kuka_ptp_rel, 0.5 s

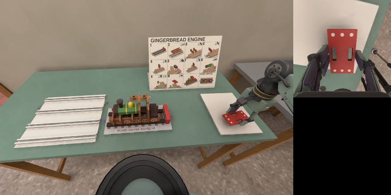R joints 109 98 -81 97 -81 98 -110, 484 -449 54, 0 0 -100, -99 -15 0, 57. Torso joints 618. Base. Head -5 48. Camera 235 -7 500, 67 -6 -74, -8 -100 0

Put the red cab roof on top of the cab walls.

PTP_REL {A1 -0.13, A2 4.54, A3 5.07, A4 14.17, A5 8.07, A6 -0.34, A7 -3.29}
GRIP(56.4)
SET_torso({t1 1.5})
